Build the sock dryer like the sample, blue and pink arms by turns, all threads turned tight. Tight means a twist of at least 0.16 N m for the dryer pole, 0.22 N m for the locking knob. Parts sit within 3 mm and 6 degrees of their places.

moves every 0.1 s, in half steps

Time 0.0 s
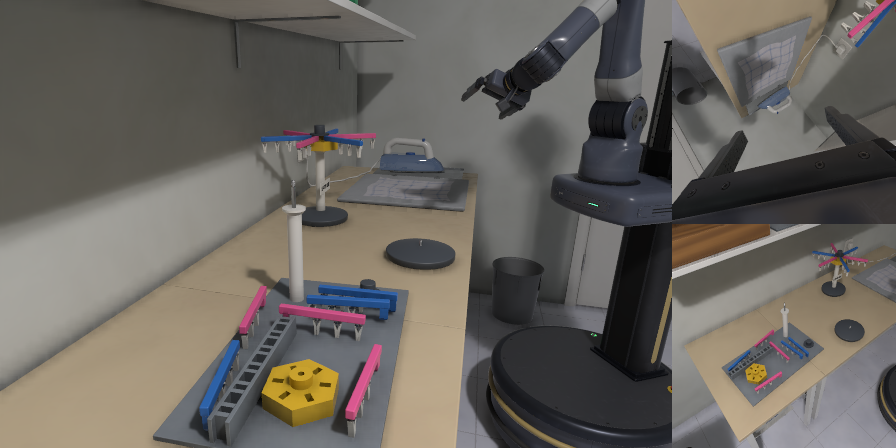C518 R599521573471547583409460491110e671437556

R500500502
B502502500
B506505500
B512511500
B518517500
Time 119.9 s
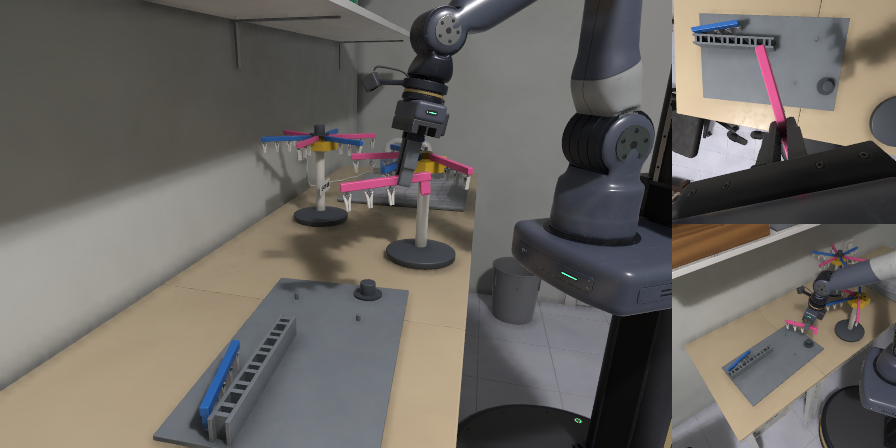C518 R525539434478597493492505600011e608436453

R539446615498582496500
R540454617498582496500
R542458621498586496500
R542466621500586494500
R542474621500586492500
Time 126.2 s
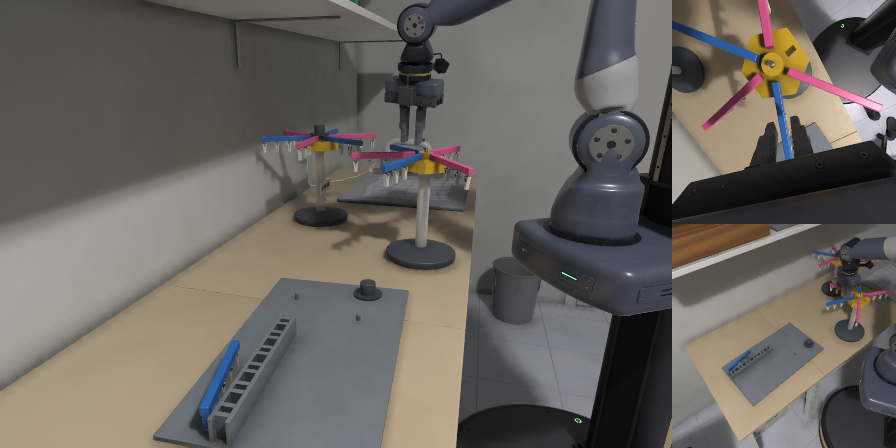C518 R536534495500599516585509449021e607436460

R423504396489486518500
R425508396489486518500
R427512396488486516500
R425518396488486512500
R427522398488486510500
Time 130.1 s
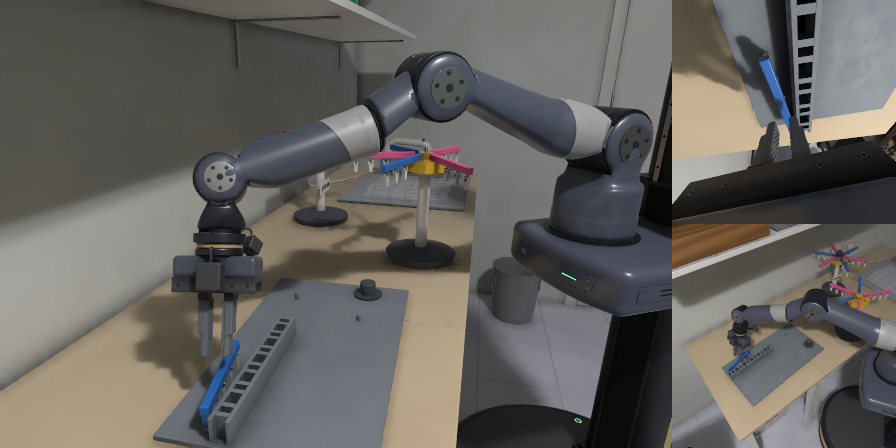C518 R458589382498593463600500494017e535503428

R504540504
R502530504
R502516502
hold
R502498500
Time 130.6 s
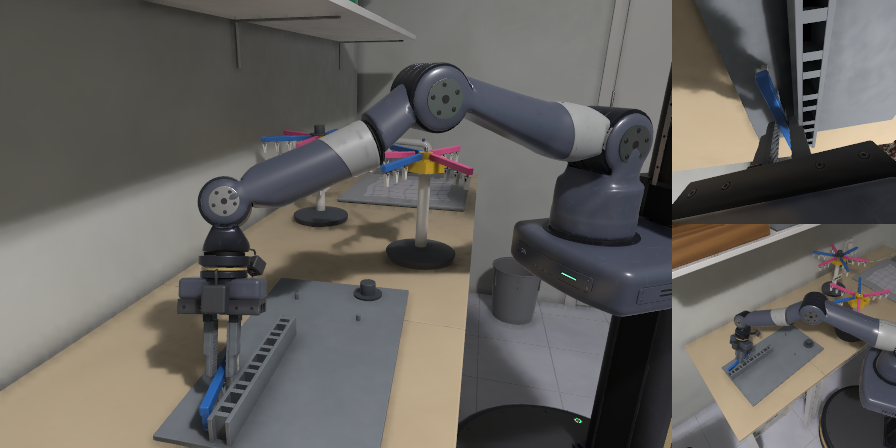C518 R459596382498593462600500494017e534506428

hold
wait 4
R502498500500498500483
hold
hold
hold
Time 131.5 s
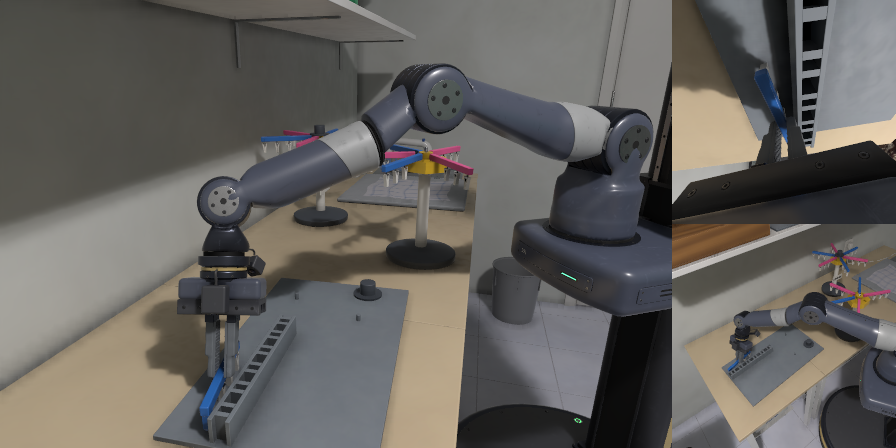C518 R459596382498593462600499495011e534507428

R502490502
R502470502
R502444504500502500500
R506418508
R515402518502506500500
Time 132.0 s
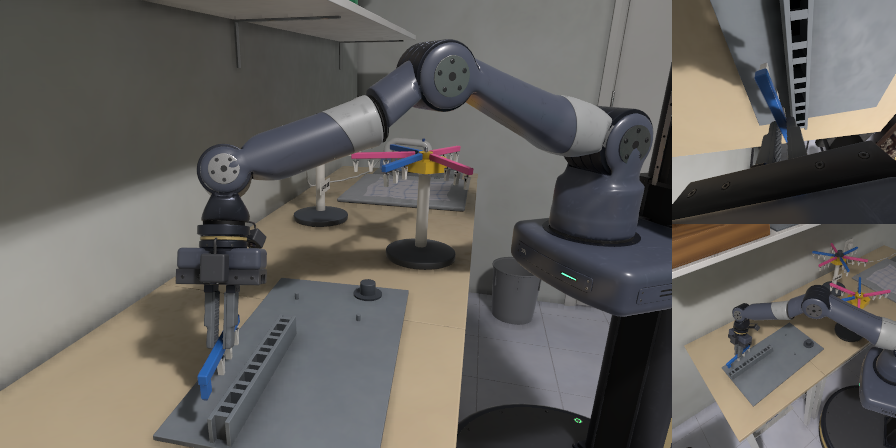C518 R460582383498593462600500493011e536499429

R531398535504514500500
R548404553504518498500
R558410566506522498500
R562420572506526498500
R566426578506528498500
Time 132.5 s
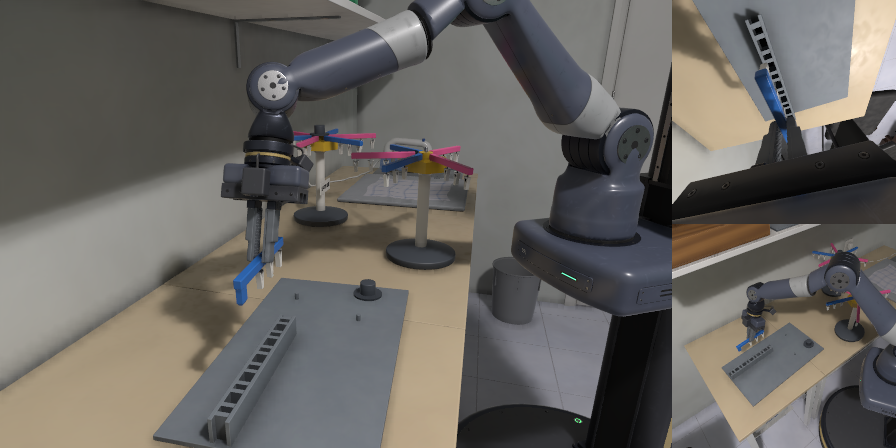C518 R474558398491594468596500473011e551468437

R570432580506528498500
R570436582506530498500
R570440582506530498500
R573442586506530498500
R575446584504532500500
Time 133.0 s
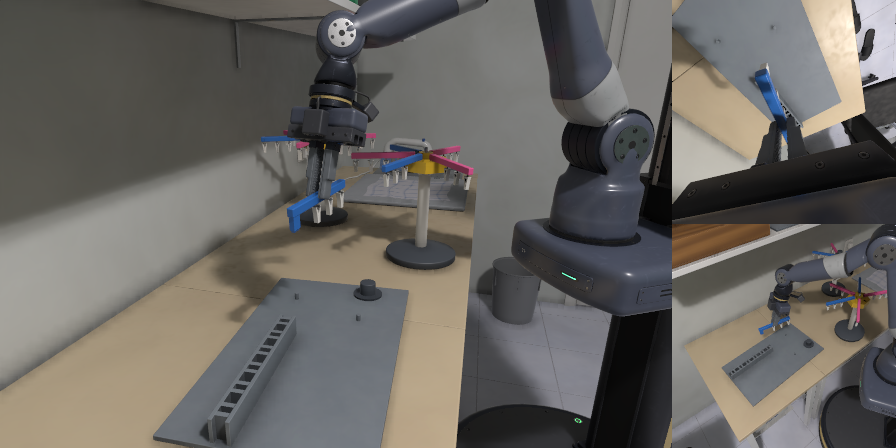C518 R493542420484596475585500447011e574447447

R577450588504532500500
R577454588504532500500
R577458590504534500500
R577462590502534500500
R579466592502534500500
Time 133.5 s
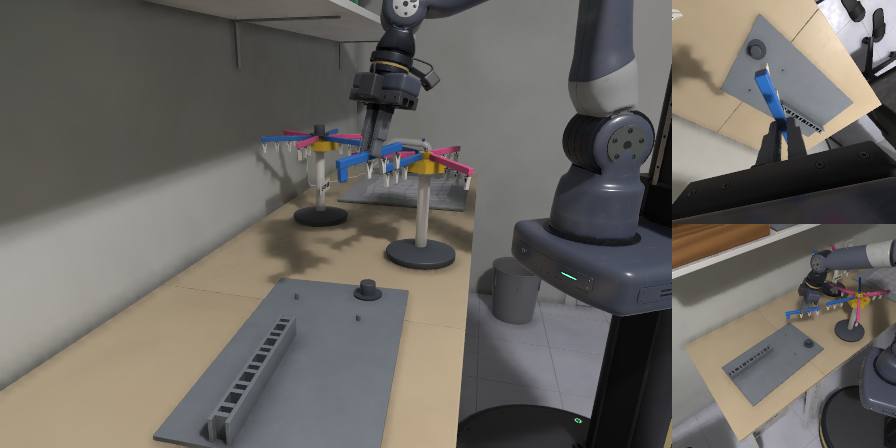C518 R514530444477596483564502423011e601437455

R579472594502534502500
R579476594502534502500
R579482592502534500500
R579488594500534500500
R581494596500536502500
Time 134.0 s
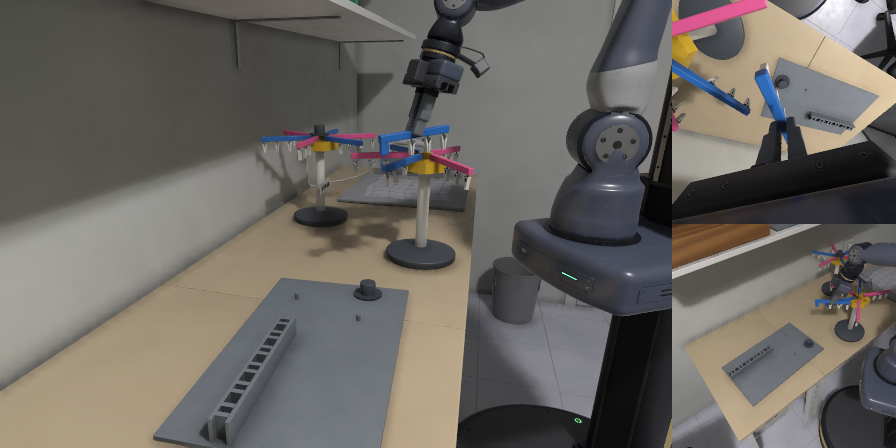C518 R536525469471595492537503407011e626435453

R581498596500536502500
R581502596500534502500
R581506596500534504500
R579508594498534504500
R579512596498536504500
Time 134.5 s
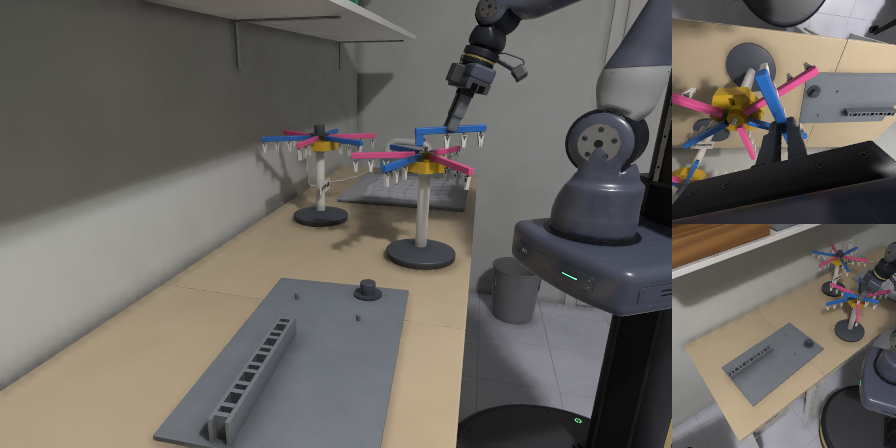C518 R557526491466594500508503400011e635438440

R577516594498534504500
R569520584498530504500
R554524568498524502500
R531528543500514500500
R515526524500506500500
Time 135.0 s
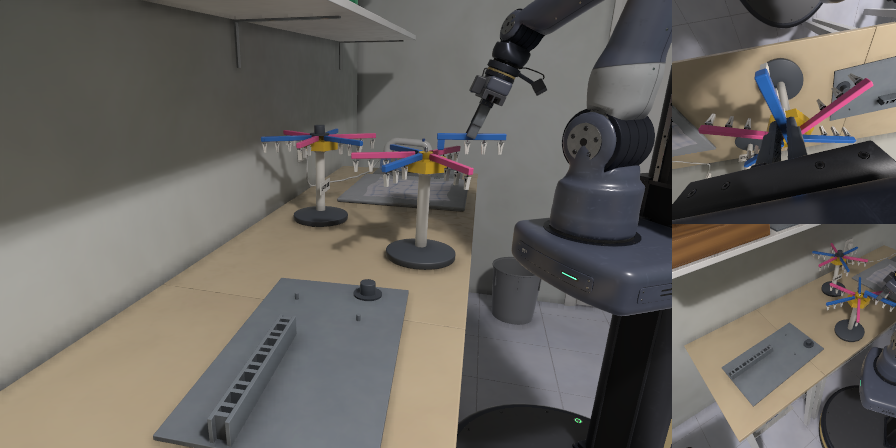C518 R574533511463593507484501401011e626437439

R504514508
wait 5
R498500500
hold
hold
R498502502
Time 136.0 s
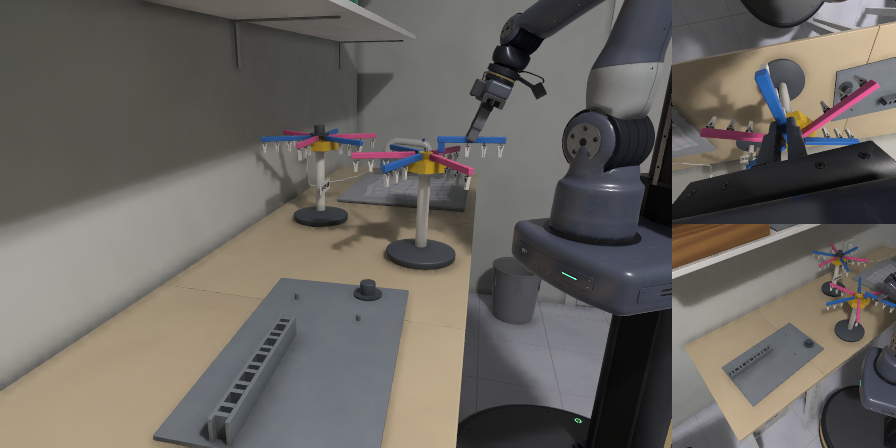C518 R574534511463593507483501401011e625436441

R498504502500500502500
R500508502
R502510502500502502500
R500510502500502504500
R500510502
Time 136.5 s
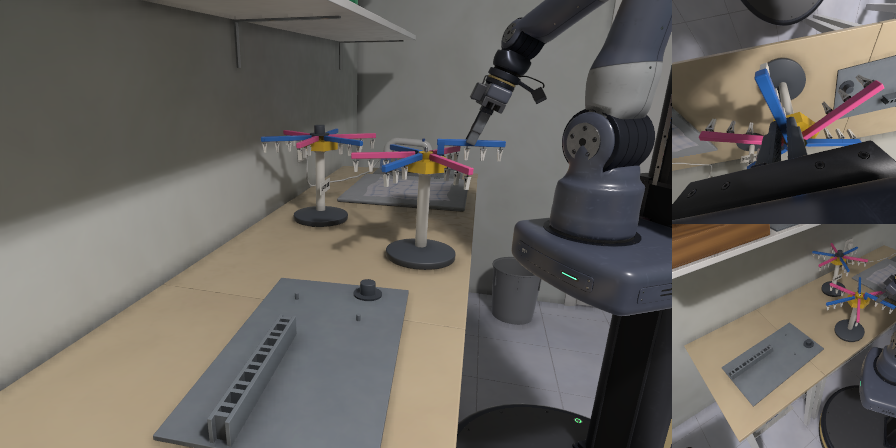C518 R574536512461592507483500402011e624436442

R500512500
R498512500
R498510500
R500512500
R500512500
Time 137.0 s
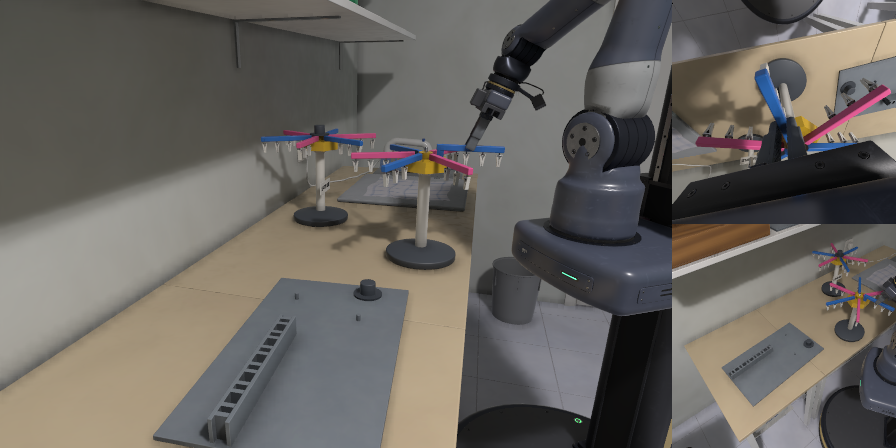C518 R574539512461592507483500401011e623436444

R500512500
R500510500
R500510500
R498512500
R498512500
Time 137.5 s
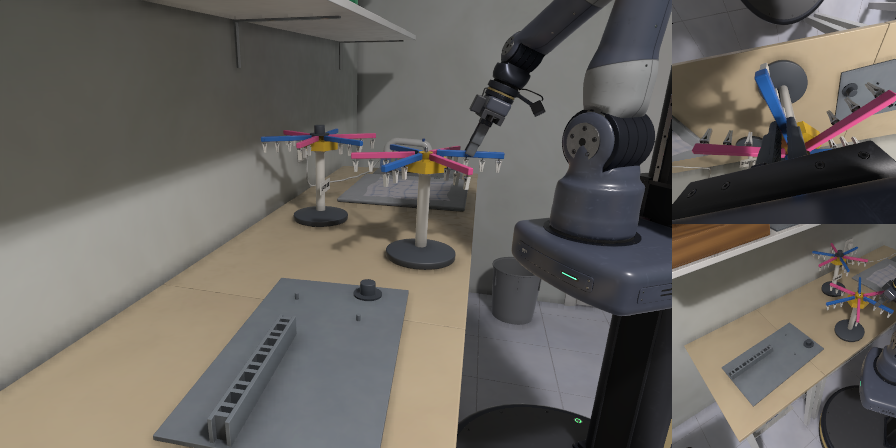C518 R574542512461592507483500402011e622436447

R500508500
R500504500
hold
hold
R500500502500500500533
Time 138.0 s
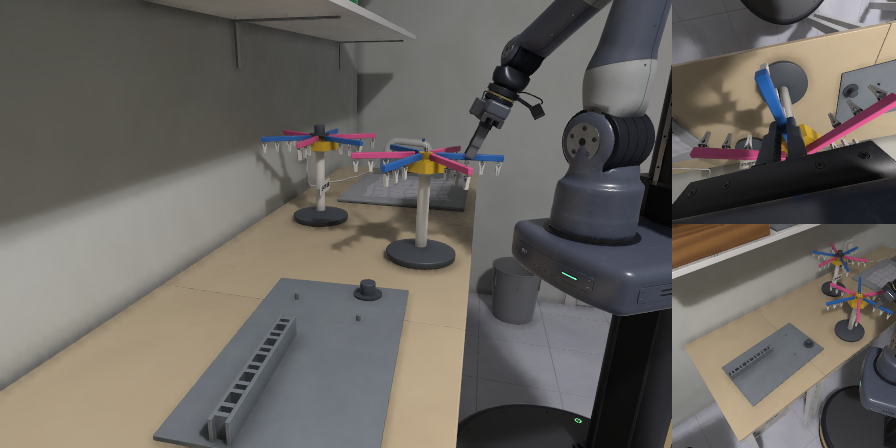C518 R574544512461592507483500402011e622435448

hold
hold
hold
hold
hold
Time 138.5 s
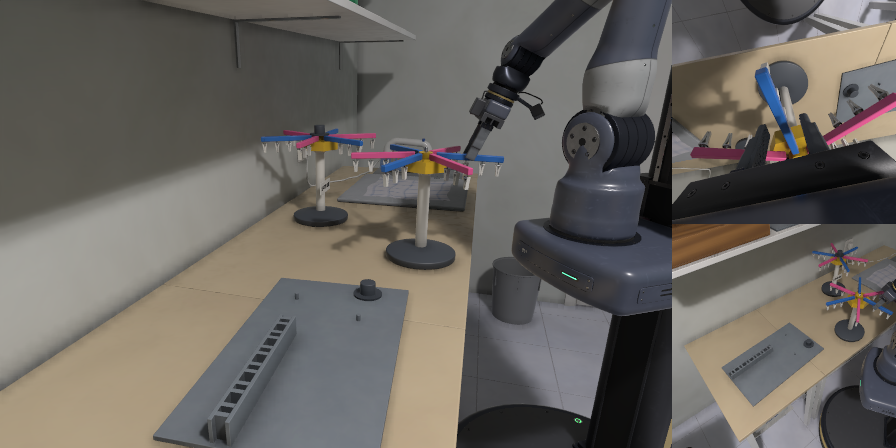C518 R574544512461592507483500402044e622435448

R498498500
R498484500
R498464498502498500500
R488454486510478498500
R471454471518454493500
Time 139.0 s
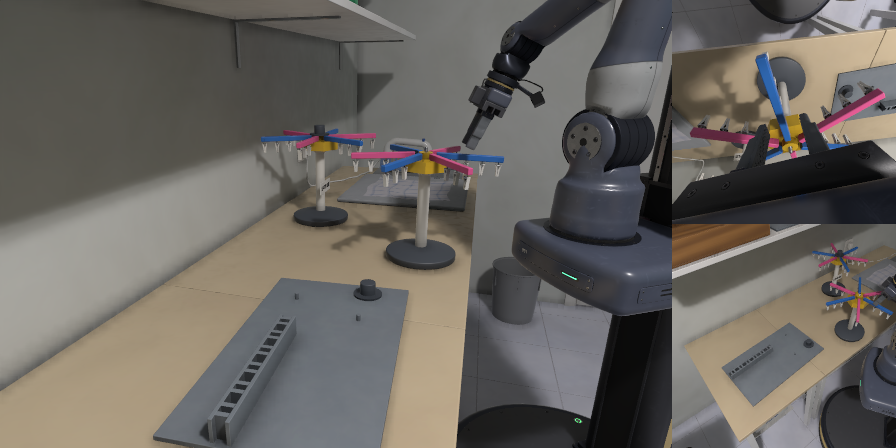C518 R572536510461592508494506400044e624436442

R457466459526436489500
R449480454530424489500
R447492452528420489500
R447496452528418489500
R447500452528418489500
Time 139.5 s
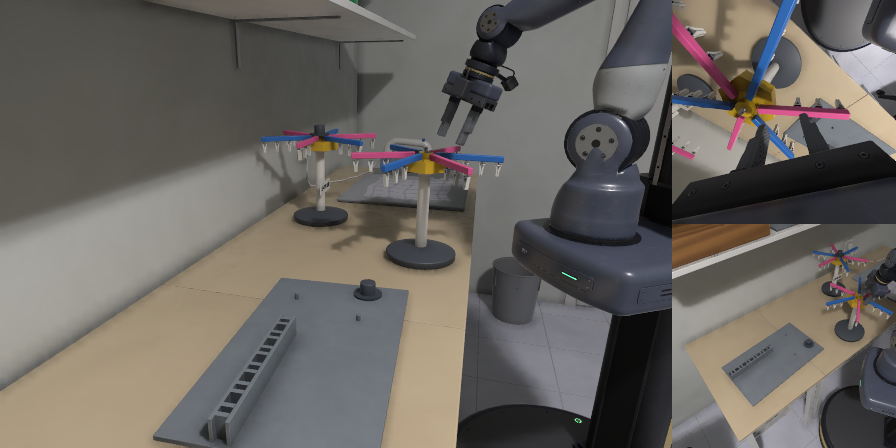C518 R558532497467594507562527426044e632437442

R447504452528418491500
R447510454528418491500
R449516454528420491500
R447520454528420489500
R447524454528420489500
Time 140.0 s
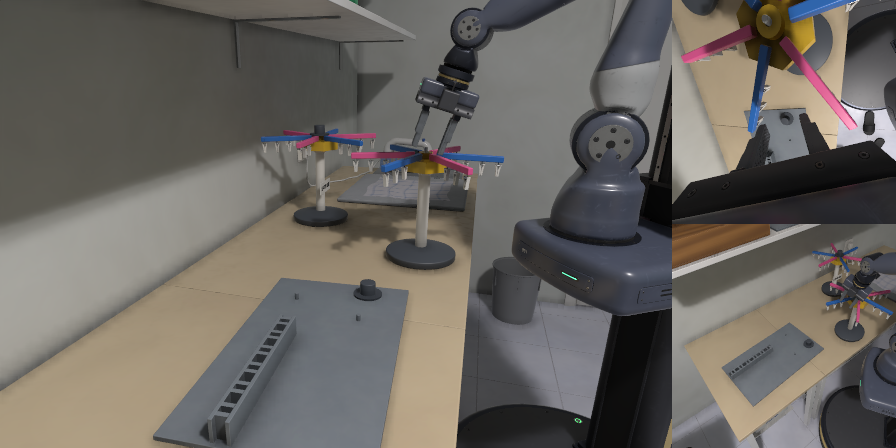C518 R543536484471595509596529499044e628436451

R447532454526420489500
R447538454528420489500
R447540456528420489500
R447546454528418487500
R449552454530420487500
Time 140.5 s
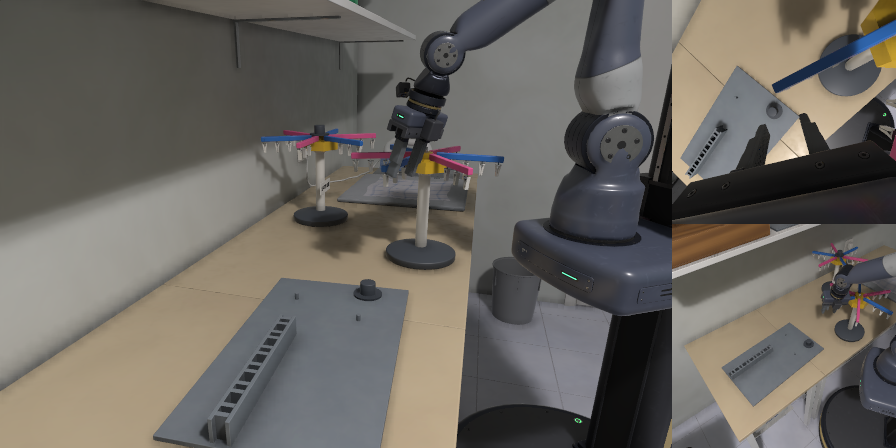C518 R528547471474596514569508572044e609436456

R447558456530420487500
R449570458528422485500
R449582462526426483500
R461598473520444487500
R476608489510468494500
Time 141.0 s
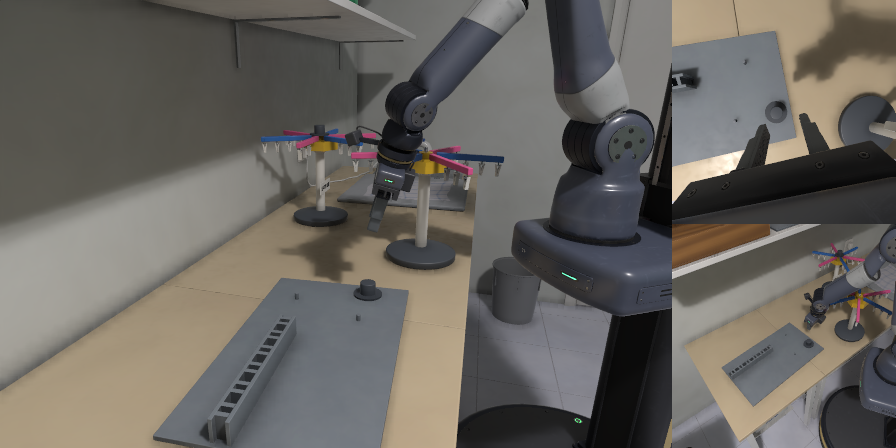C518 R515571461476595521512482598044e580443453

R490606498494484496500
R498596500482494495500
R504570500476498493500
R504542496474498493500
R502518496482498497500
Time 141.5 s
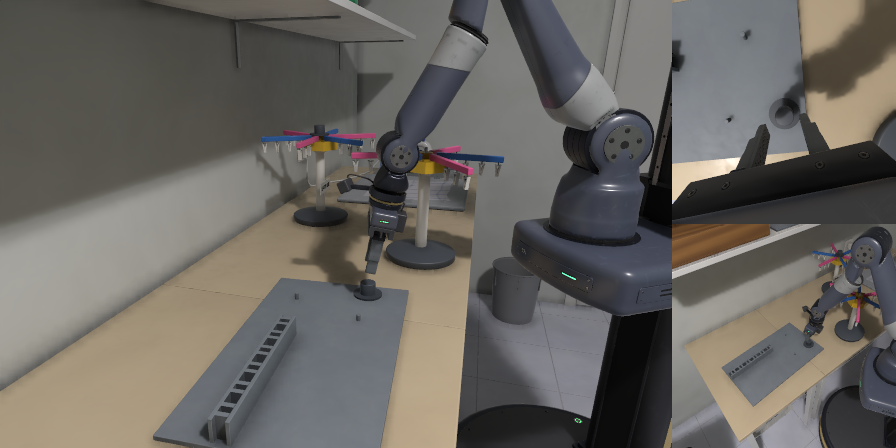C518 R515590461481598503505498600044e562455457

hold
R502500500498500500500
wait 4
R502498500
hold
R502498500
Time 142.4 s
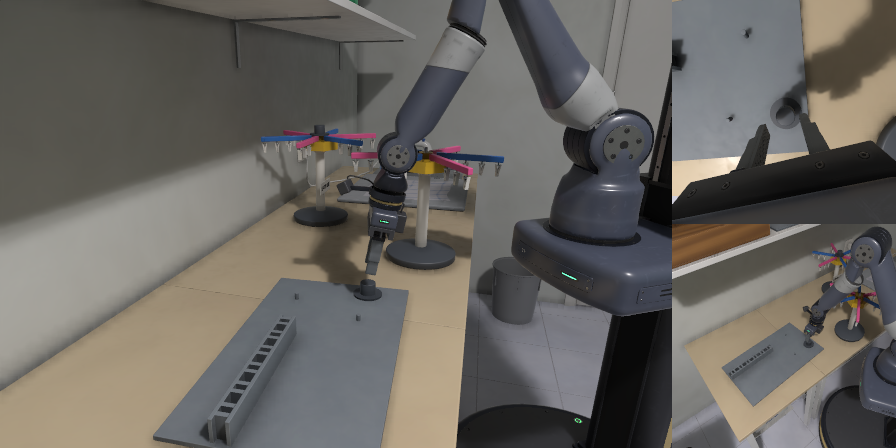C518 R515591460481598501505500600044e561456458

hold
hold
R500512502500500488500
R498528502499500476500
R496540502499500474500
R498544502499500478500
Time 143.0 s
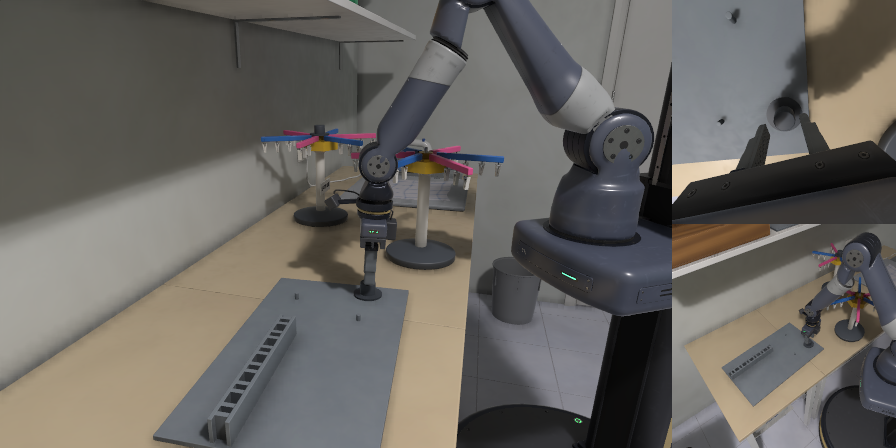C518 R514597461496600500505500600044e555461459

R498540502500500488500
R500532502
R500518502
hold
hold
R502498500
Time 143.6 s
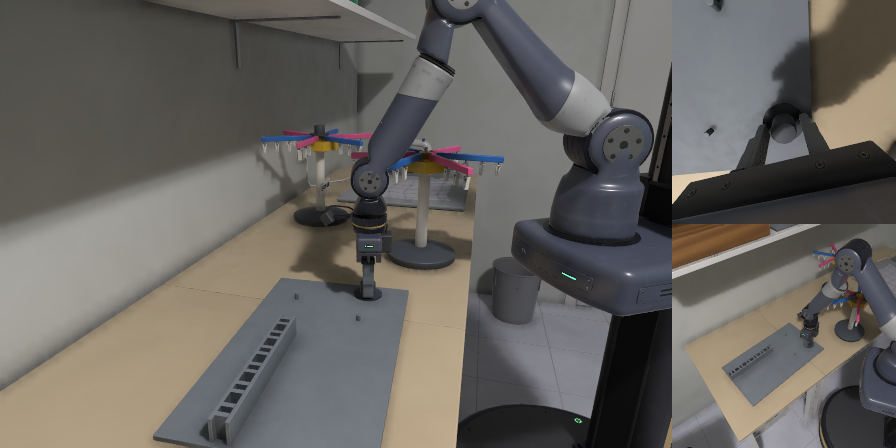C518 R514603461500600500505500600044e549467459

R502498500498500500460
R502498500498500500460
R500498500500500500460
hold
R502500500500500500461
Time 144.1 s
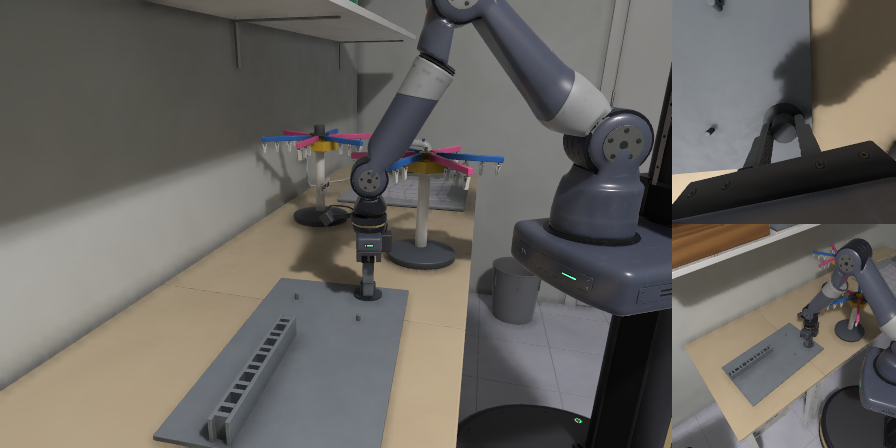C518 R514603461500600500505500600031e549467459

hold
R502496502
R502478502
R502452500
R502422500
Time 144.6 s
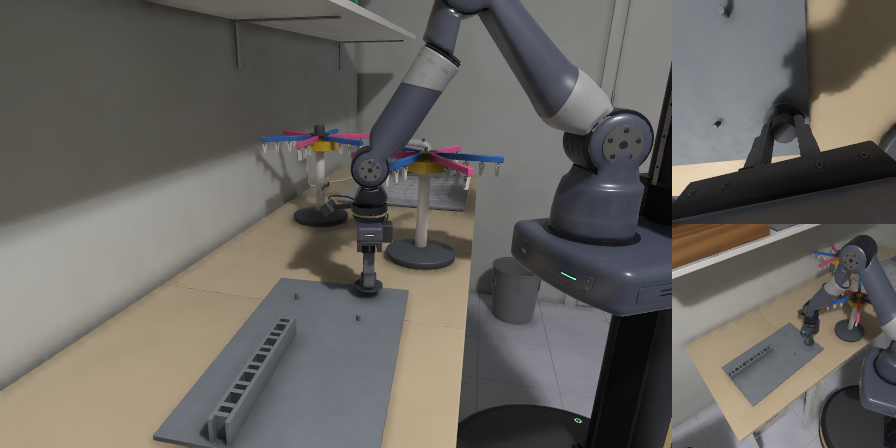C518 R514596461500600500505500600031e552464459

R502398502500498500500
R508384504500494502500
R514376508502486504500
R524378515504476508500
R535378521504464512500
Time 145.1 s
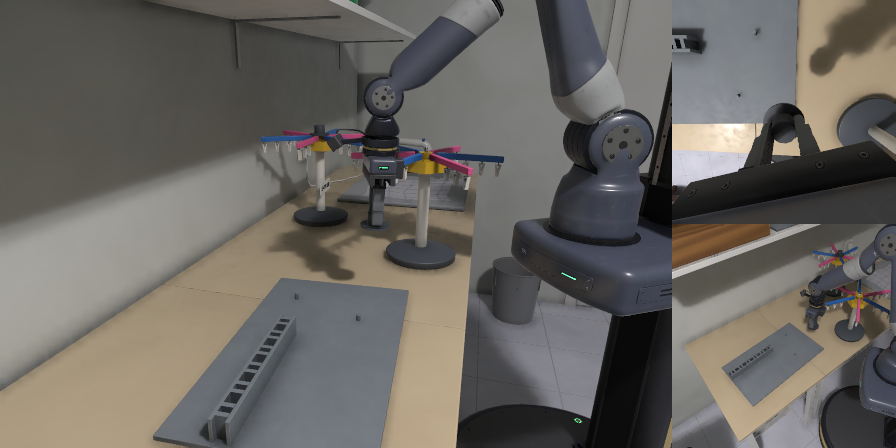C518 R517567463496600501494499600031e577445458

R549392531506450516500
R559402540511438520500
R564412554516424516500
R562428564518416509500
R554444574518412501500
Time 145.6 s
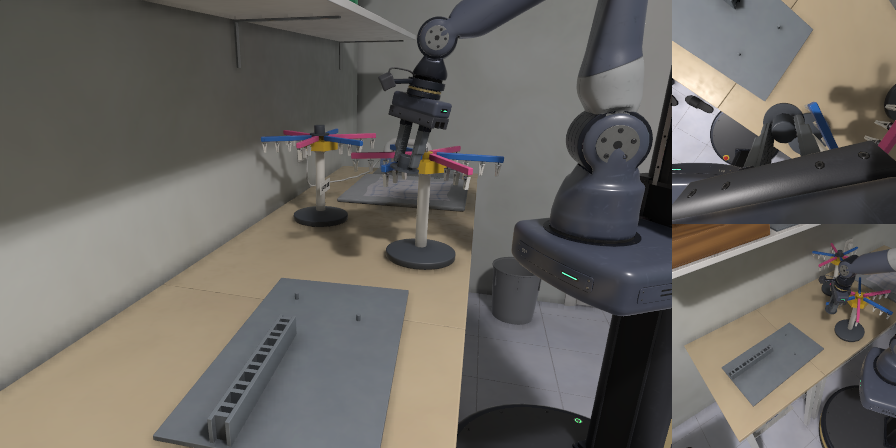C518 R534539477479598504432483571031e612435457

R550458581518410493500
R541470585516410488500
R535478589514410484500
R533484593511410480500
R531490593507410480500
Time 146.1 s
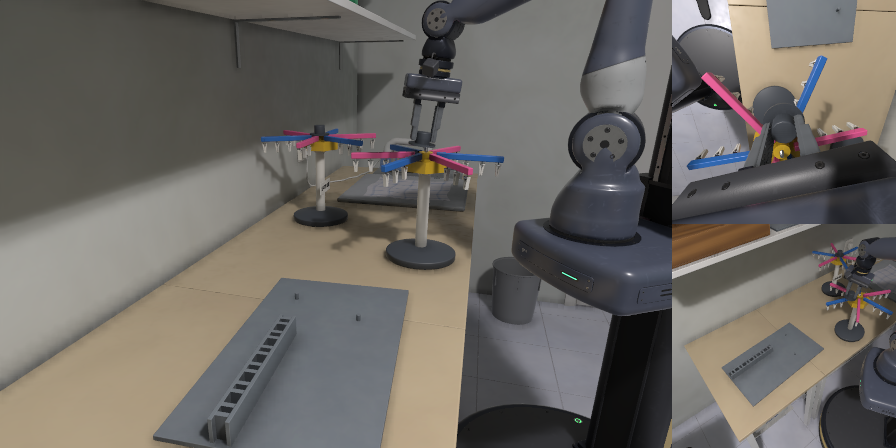C518 R545532500490599502401490493031e616435457

R527494585503418482500
R524498575502428484500
R518508555502448488500
R511514534500468492500
R504510516500484496500
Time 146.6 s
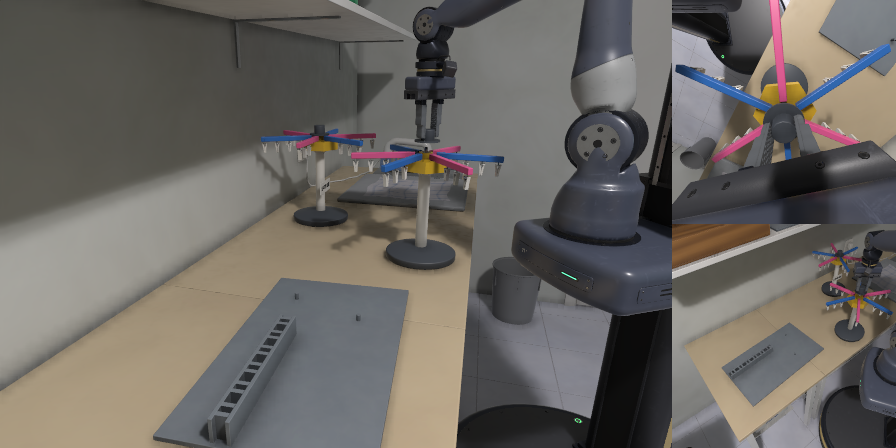C518 R550533515500600500415500447031e607436465

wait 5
R498500498
hold
hold
hold
R500502500
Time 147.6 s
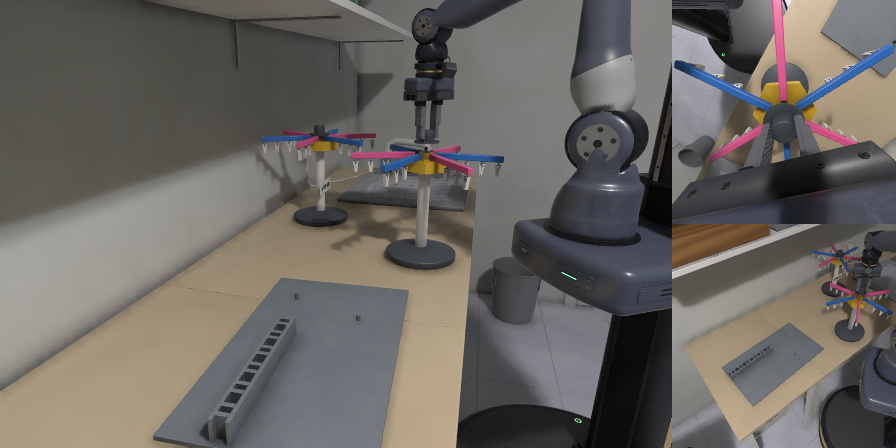C518 R550534516500600500416500445031e607436466

R498506500500498500500
R498510498
R498512498
R500512498
R500510500
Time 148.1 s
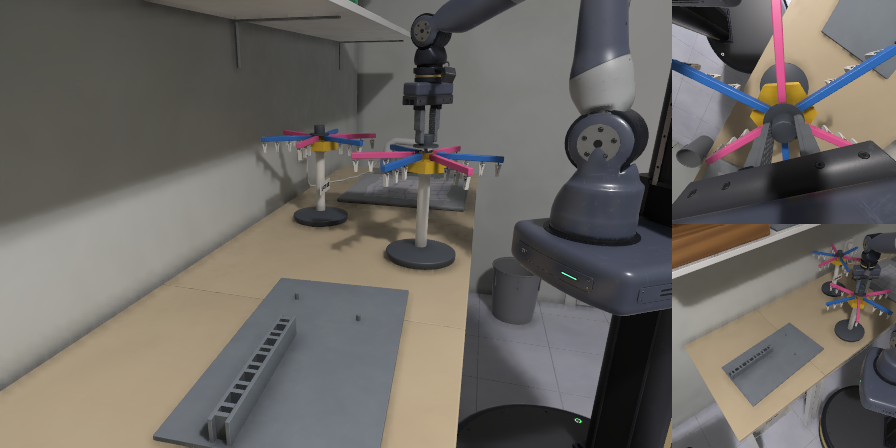C518 R550536515501600500417500444031e606437467

R500510500
R500500500
hold
hold
hold
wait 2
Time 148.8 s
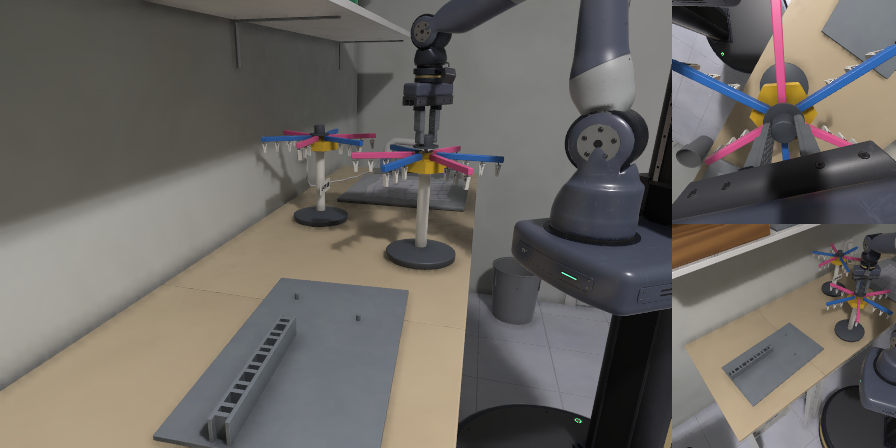C518 R550536515500600500417500444031e606437467

R500500500500500502500
R498498500
R498502500
R498506500
R500510498
R500500500
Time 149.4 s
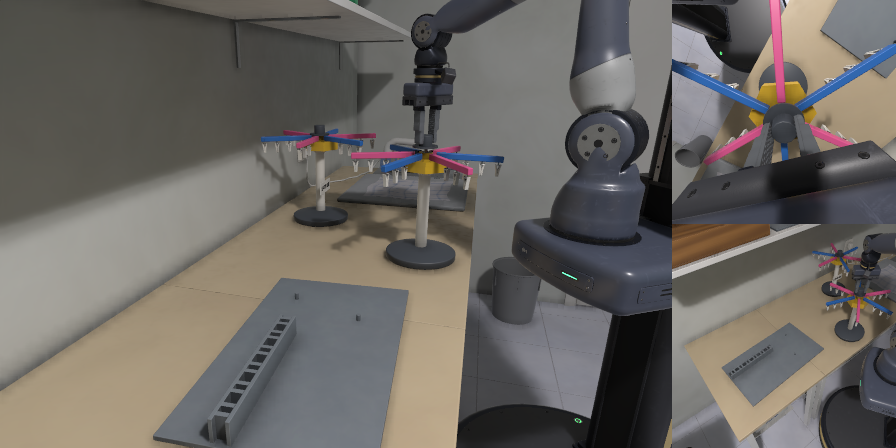C518 R549536515499600501417500444031e606437467

hold
R500500500
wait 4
R502500498500502500500
R502498496
R502502496
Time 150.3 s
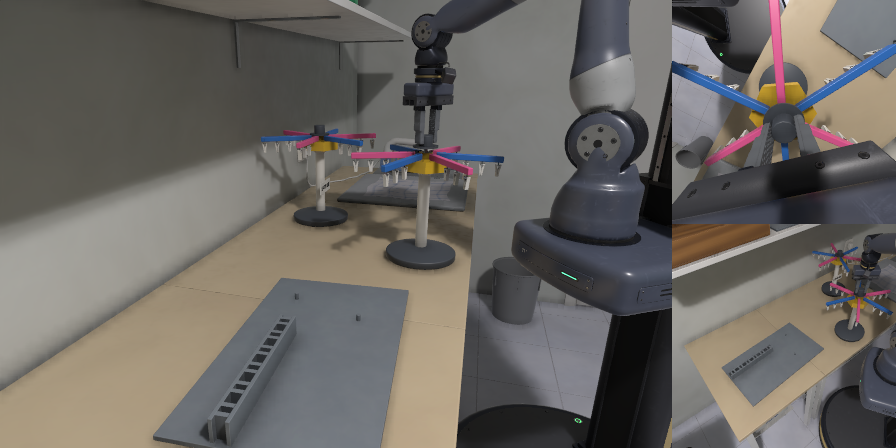C518 R550536515500600500416500445031e606437466

R502508498498500498500
R500512500
R500500500500500500500
hold
hold
